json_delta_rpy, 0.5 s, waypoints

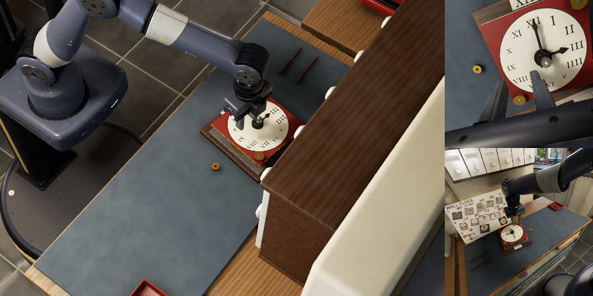R 556 166 142, 0 1 -100, 20 98 1, 33. Base. Camera 991 -560 1478, -28 41 -87, 81 59 1

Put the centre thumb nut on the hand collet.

{"arm": {"position": {"x": -18.6, "y": -87.9, "z": -54.4}, "rotation": {"roll": -0.1, "pitch": 0.0, "yaw": -6.4}}}
